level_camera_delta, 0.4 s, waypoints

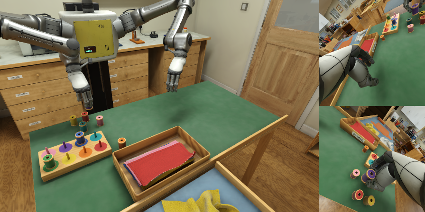R -327 470 730, -1 100 0, 54 0 -84, 24, tips 15 29 134, 26 72 136, 7 66 135, -11 47 60. L 80 424 837, 0 100 0, 30 0 95, 50, tips 13 -18 134, 25 -84 135, 7 -83 135, -11 -84 131. Base. Camera 1360, 2 55 84, 100 -4 0

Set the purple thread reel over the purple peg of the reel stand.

R488500445500500500485t500517496i499489497m500495498r500500500 L500500500500500500499t500500500i500500500m500499500r500499500 B500500500
